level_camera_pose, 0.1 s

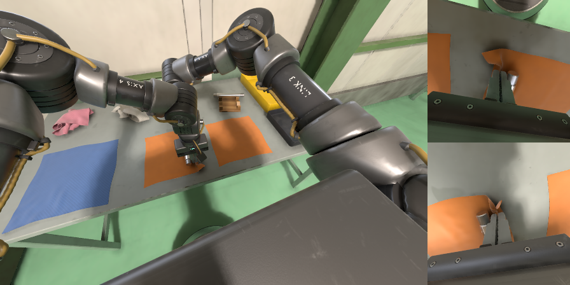R -121 500 452, 0 100 0, 96 -1 28, 2. L -79 499 305, 0 100 0, -96 0 -29, 2. Base. Head -22 52. Camera 523, 0 79 62, 100 0 0
R470625363500600500596499528002 L480625326500600500404500471002 B500500500 E500500

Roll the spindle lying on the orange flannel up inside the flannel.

R469623363500600500596499528000 L480623326500600500404500471000
